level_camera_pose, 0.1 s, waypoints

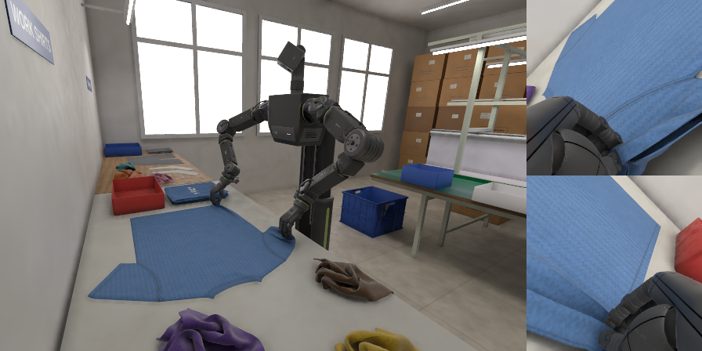R -239 491 1323, 2 100 0, -87 2 -50, 0, tips 16 39 101, 17 51 106, 4 48 105, -10 41 102, -23 43 92. L 107 475 946, 0 100 0, 87 0 50, 0, tips 12 -44 99, 19 -50 105, 3 -50 105, -10 -44 102, -24 -45 92. Base. Camera 514, 1 24 97, 100 -3 0
R440623581502600500413502450000t500500500i500500500m500500500r500500500l500500500 L527619487500600500587500550000t500500500i500500500m500500500r500500500l500500500 B500500500

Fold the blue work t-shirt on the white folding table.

R439620580500600500413500451000t502527482i499474488m500488494r500501500l500501500 L522611484500600500586500550000t505479487i498522490m501511495r500499500l500498500
